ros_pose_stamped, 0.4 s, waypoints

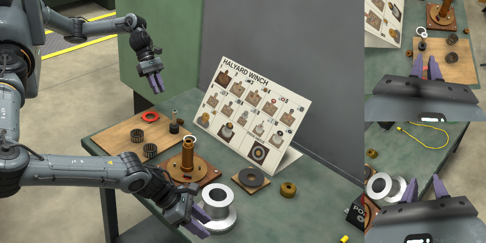R 510 -557 157, 67 -23 -70, -33 -94 0, 40. L 502 135 156, 26 -66 -71, -93 -36 0, 17. Base. Camera 271 -1259 1050, 19 78 -60, 98 -21 3
right_pose: {position: {x: 0.5097, y: -0.5574, z: 0.1570}, orientation: {x: 0.910, y: -0.153, z: 0.381, w: 0.065}}
right_gripper: {position: 0.0403}
left_pose: {position: {x: 0.5023, y: 0.1353, z: 0.1561}, orientation: {x: 0.763, y: -0.521, z: 0.317, w: 0.217}}
left_gripper: {position: 0.0170}
base: {forward: 0.0000, left: 0.0000, turn_left: 0.000}

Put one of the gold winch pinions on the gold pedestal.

right_pose: {position: {x: 0.5122, y: -0.5554, z: 0.1572}, orientation: {x: 0.909, y: -0.154, z: 0.381, w: 0.065}}
left_pose: {position: {x: 0.5049, y: 0.1373, z: 0.1575}, orientation: {x: 0.762, y: -0.521, z: 0.317, w: 0.216}}
base: {forward: 0.0625, left: 0.0407, turn_left: 0.064}
